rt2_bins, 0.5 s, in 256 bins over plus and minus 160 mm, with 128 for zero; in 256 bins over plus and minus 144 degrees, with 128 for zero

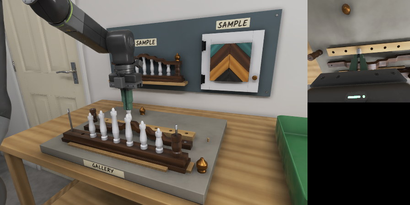R 512 -188 117, 0 0 -100, -40 -92 0, 6. Camera -130 -328 327, 95 7 -30, 5 -100 -5

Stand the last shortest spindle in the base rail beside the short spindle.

0 96 156 167 128 128 128 254
